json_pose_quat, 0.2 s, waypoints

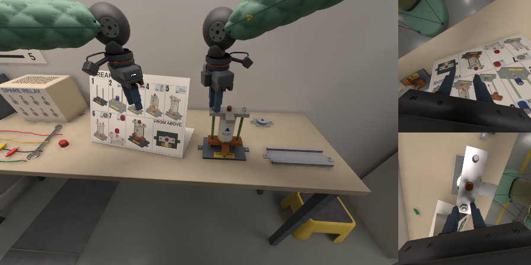R 572 -98 205, 0 0 -100, -96 -27 0, 27. L 598 165 213, 0 0 -100, 76 65 0, 42. Camera 145 -7 454, 76 -7 -64, -9 -100 0
{"right": {"position": [0.572, -0.098, 0.205], "rotation": [0.000, -0.797, 0.604, 0.000], "gripper": 0.027}, "left": {"position": [0.598, 0.165, 0.213], "rotation": [0.001, 0.416, 0.909, -0.001], "gripper": 0.042}}

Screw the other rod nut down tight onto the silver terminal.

{"right": {"position": [0.570, -0.106, 0.223], "rotation": [0.000, -0.798, 0.603, 0.000]}, "left": {"position": [0.609, 0.189, 0.207], "rotation": [0.000, 0.415, 0.910, -0.002], "gripper": 0.031}}
